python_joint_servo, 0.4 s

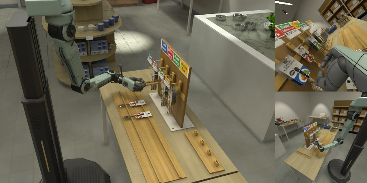R joints -51 8 72 98 80 5, 586 232 167, 98 12 -16, 11 -99 -6, 2, tips 22 41 128, 24 72 130, 8 52 89, -14 49 79. Torso joints 771. Base. Camera 227 -1398 1201, 15 82 -55, 99 -17 2
arm.servo_j([-0.890, 0.135, 1.264, 1.711, 1.403, 0.096])
arm.gripper.move(0.002)
arm.move_thumb(0.022, 0.041, 0.128)
arm.move_index(0.024, 0.072, 0.130)
arm.move_middle(0.008, 0.052, 0.089)
arm.move_ring(-0.014, 0.049, 0.079)
torso.move(0.771)
base.move(0.000, 0.000, 0.000)

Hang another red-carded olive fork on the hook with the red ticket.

arm.servo_j([-0.855, 0.069, 1.387, 1.956, 1.401, -0.205])
arm.gripper.move(0.001)
arm.move_ring(-0.014, 0.049, 0.080)
